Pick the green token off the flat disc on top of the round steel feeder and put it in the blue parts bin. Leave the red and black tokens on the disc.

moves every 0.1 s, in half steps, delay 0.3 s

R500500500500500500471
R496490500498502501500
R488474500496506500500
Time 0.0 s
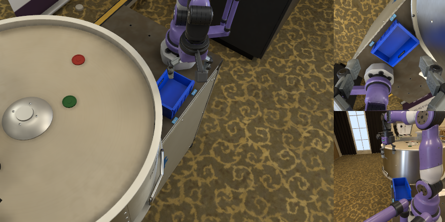C561 R523665368500600500402500480082

R475456496489514502500
R462440494485522502500
R446440490482528501500
R434452485482532501500
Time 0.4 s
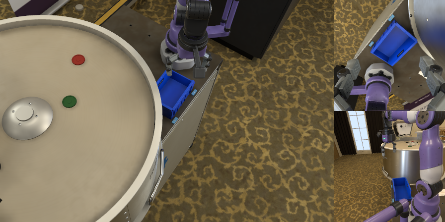C561 R521661367500600497401499484081

R426468480485532502500
R420482477486532504500
R412492475485534506500
R406498473485534506500
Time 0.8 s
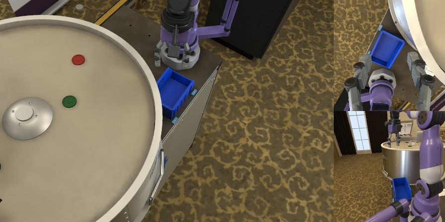C561 R509649365497599485400498506053

R400504470485534506500
R394508469483534507500
R393510467483532507500
R390512466483530507500
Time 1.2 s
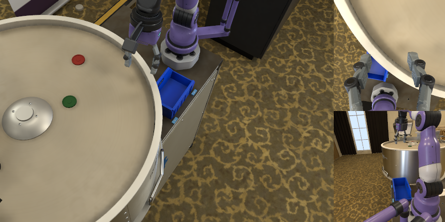C561 R490647359490597476405497531053

R391516468482528508500
R399522468483524507500
R418522474486518508500
R445520481490512506500
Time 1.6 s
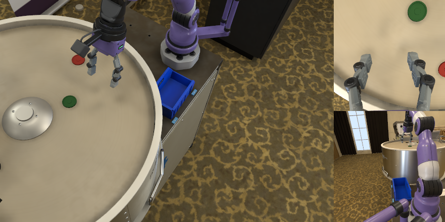C561 R467650351479593469415499552053

R470512487493506504500
R487506494
hold
hold
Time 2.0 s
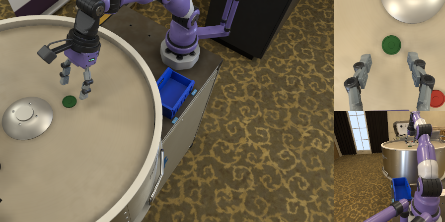C561 R452654346472589464422500562053

hold
R497510495
R492520491
R490524487
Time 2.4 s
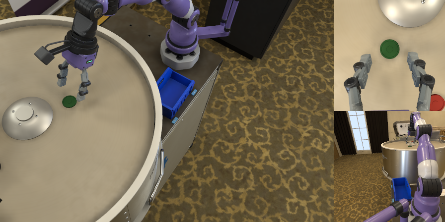C561 R452655346471588463422500562053

R491522489
R492518491
R494514494
hold
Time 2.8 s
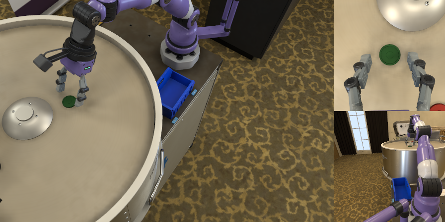C561 R450659344471588463422500562053

hold
R500500500
R500500500500500500460
R500500500500500500460
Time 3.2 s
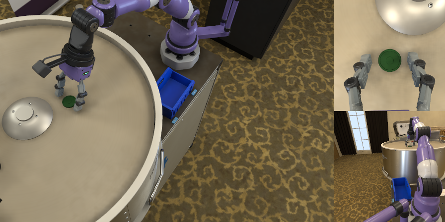C561 R449661343471588463422500562053

R500500500500500500460
hold
hold
R502504499502500499461
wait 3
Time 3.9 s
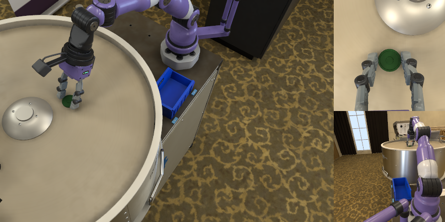C561 R449661343470588463422500562034

hold
R507492505502498499500
R518480515505496497500
R536466530510492497500
R555460542511488496500
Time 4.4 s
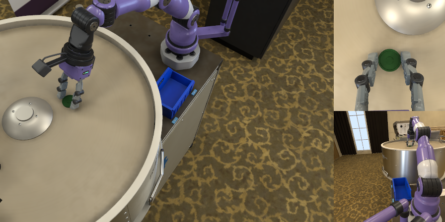C561 R449661343471588463422500562034

R570462550511484496500
R579466553513482495500
R585470555514478496500
R588476556514476496500
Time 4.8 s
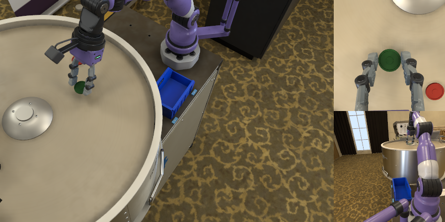C561 R458653350475591467417498556034

R591484554513476495500
R592490555513476495500
R592500555513472495500
R589512555516470495500
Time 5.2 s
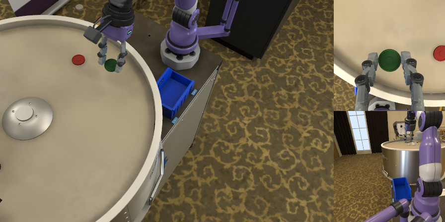C561 R477647363482594472409495542034

R584530553516468495500
R578548547516468495500
R568566542516468495500
R558578536514470496500
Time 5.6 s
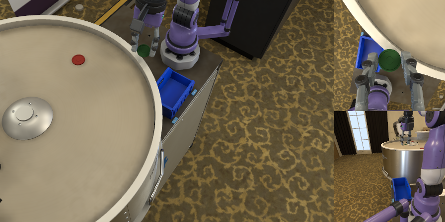C561 R494647373488597477403494524034

R548588528514472496500
R540594521512474497500
R530596520512478497500
R523596517512480497500
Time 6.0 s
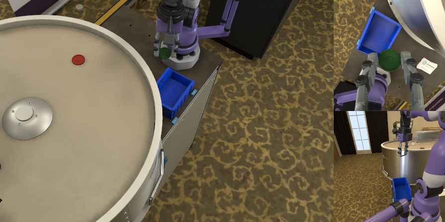C561 R509663384496599486400496497034

R516592512511482498500
R509584508508486498500
R506564506505490497500
R502540503503494498500
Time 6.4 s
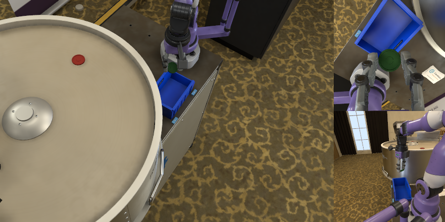C561 R515685388499600496402498480034

R500518500
hold
hold
hold
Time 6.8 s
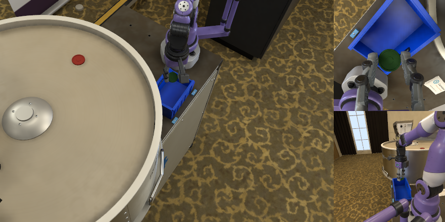C561 R516698389500600500404500473034

R500500500
R500508500
R498522501
R498542501
R500562500
R500574500
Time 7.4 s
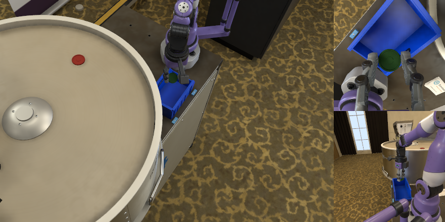C561 R516699389500600500404500473034

R500578500
R500566500
R500548500
R501528502
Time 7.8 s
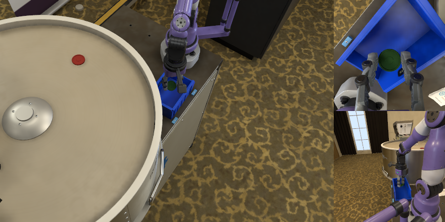C561 R516709388500600500404500473034

hold
R500500500
hold
hold
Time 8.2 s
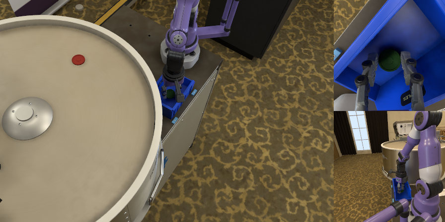C561 R516723389500600500404500473034

R500500500500500500515
R500500500500500500511
hold
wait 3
R500492500
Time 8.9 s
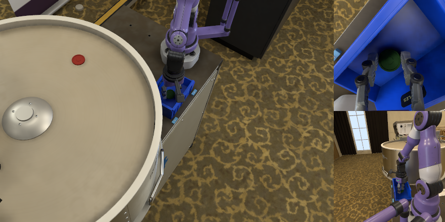C561 R516723389500600500404500473036

R500478500
R500458500
R500434500
R499416498
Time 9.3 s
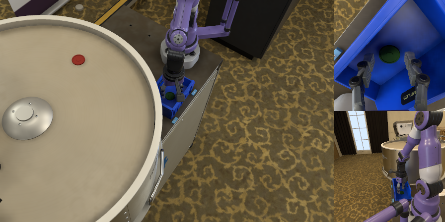C561 R516722389500600500404500473045

R499408498
R500408500503500501537
R500412500
R500428500
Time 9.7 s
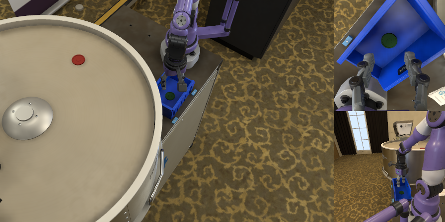C561 R516706389500600499404500473045

R500450500
R500470500
R500488500500500500500
hold
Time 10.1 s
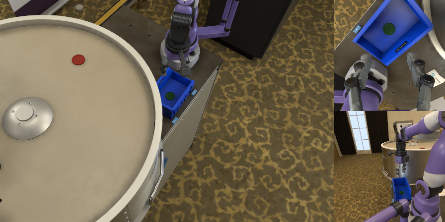C561 R516688389500600500404500473062

hold
hold
hold
hold
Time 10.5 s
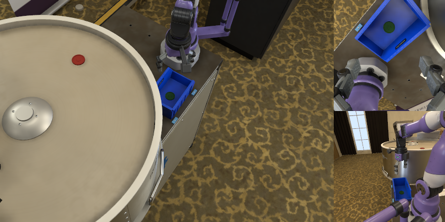C561 R516686389500600500404500473082

hold
hold
hold
hold
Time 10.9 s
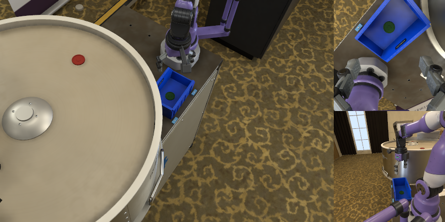C561 R516686389500600500404500473082

hold
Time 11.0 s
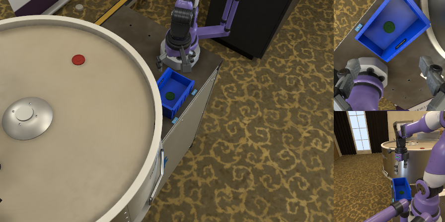C561 R516686389500600500404500473082

hold
hold
hold
hold
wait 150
done
